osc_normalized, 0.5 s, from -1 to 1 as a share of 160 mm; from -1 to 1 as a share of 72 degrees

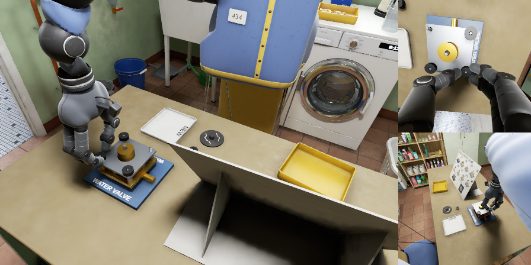R 757 -204 100, 0 0 -100, 100 -9 0, 16, tips 0 -19 176, 15 20 178, -15 20 178. Camera 1090 161 552, -71 -25 -66, -36 93 3

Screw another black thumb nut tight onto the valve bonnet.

[-0.002, -0.018, 0.032, 0.001, 0.001, 0.694, 0.66, 0.000, -0.026, -0.002, 0.000, 0.007, -0.005, 0.000, 0.011, 0.000]
